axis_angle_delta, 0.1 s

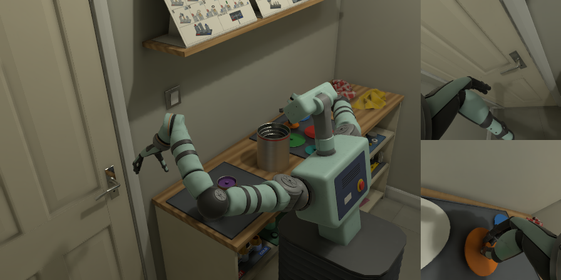R 596 -622 36, 0 0 -100, 60 -80 0, 8, tips 13 29 104, 20 47 105, 5 52 105. L 472 465 365, 0 0 -100, -80 -61 0, 81, tips 13 10 103, 18 -89 104, 3 -90 105. Base. Camera -514 1194 1168, 60 -62 -50, -74 -66 -6

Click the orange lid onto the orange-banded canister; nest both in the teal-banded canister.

right position: -0.1 0.5 2.7; gripper: 0.0; thumb: 0.1 0.9 -0.3; index: -0.1 -0.5 -0.1; middle: 0.0 -0.6 -0.2
left position: 0.0 0.0 0.0; rotation: -0.42 -0.91 -0.08 0.1
base: 0.0 0.0 0.0
